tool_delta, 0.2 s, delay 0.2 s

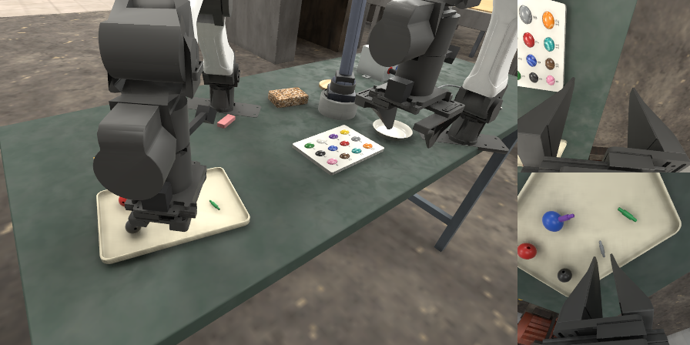R -92 337 337, -2 100 0, 100 2 -9, 19. L 283 264 474, 6 100 -1, 60 -4 -80, 75. Camera 375, 4 61 79, 100 -6 0

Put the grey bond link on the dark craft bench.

R504498515500501499500 L500500500
